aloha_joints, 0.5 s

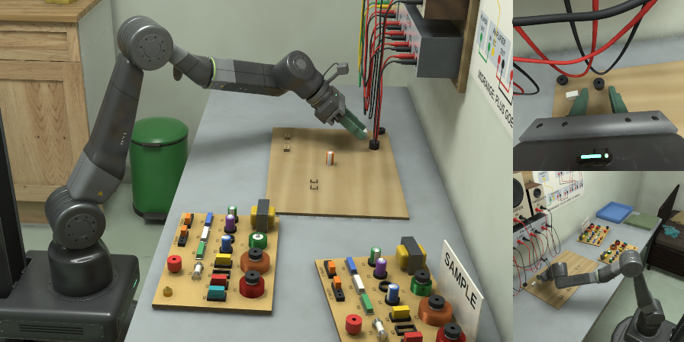R joints -31 33 71 -41 39 57, 718 229 53, 75 -3 -66, -4 -100 0, 38. Torso joints 91. Base. Camera 565 -1333 735, -6 89 -46, 100 7 1
[-0.539, 0.582, 1.243, -0.717, 0.686, 1.002, 0.34, 0.091, 0.000, 0.000, 0.000]

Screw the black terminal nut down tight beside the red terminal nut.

[-0.532, 0.596, 1.234, -0.716, 0.677, 0.999, 0.34, 0.091, 0.000, 0.000, 0.000]
